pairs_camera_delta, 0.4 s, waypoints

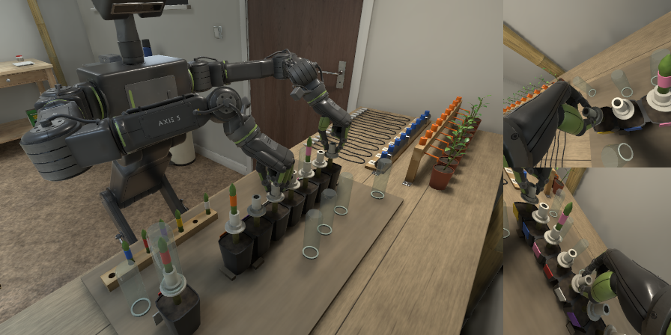R 56 46 635, 4 86 51, 98 7 -21, 7, tips 14 30 124, 19 60 126, 7 45 63, -10 43 56, -22 41 51. L 234 -59 801, 4 87 50, -89 -19 41, 7, tips 15 -31 124, 16 -61 126, 7 -45 62, -10 -43 56, -22 -42 51. Base. Camera 520, -3 -86 -51

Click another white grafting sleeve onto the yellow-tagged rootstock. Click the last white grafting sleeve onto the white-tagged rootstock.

R: position x=-24 y=-38 z=-27 rotation rx=+0.0 ry=+0.1 rz=-0.3 grip=+9 thumb thumb_x=+0 thumb_y=-5 thumb_z=-1 index index_x=-3 index_y=+8 index_z=+0 middle middle_x=+0 middle_y=+0 middle_z=+6 ring ring_x=+0 ring_y=-2 ring_z=+6 little little_x=+0 little_y=-2 little_z=+5 | L: position x=-22 y=-57 z=-41 rotation rx=-0.1 ry=+0.2 rz=-0.1 grip=+9 thumb thumb_x=+0 thumb_y=+6 thumb_z=+0 index index_x=-2 index_y=-8 index_z=+0 middle middle_x=+0 middle_y=+1 middle_z=+7 ring ring_x=+0 ring_y=+1 ring_z=+3 little little_x=+1 little_y=+2 little_z=+5 | base forward=+1 left=+0 turn_left=+0.0
